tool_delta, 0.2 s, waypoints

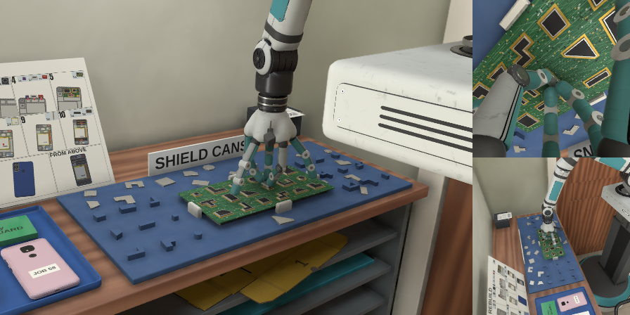R 85 425 1001, 0 100 0, -51 0 86, 11, tips 0 -13 146, 97 -32 141, 8 11 146, -8 10 146, -96 -32 141. Base. Camera 474, 2 36 93, 100 -5 0

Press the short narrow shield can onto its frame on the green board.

R500500500500500500489t500504498i500500500m498497498r502497498l500500500 B500500500
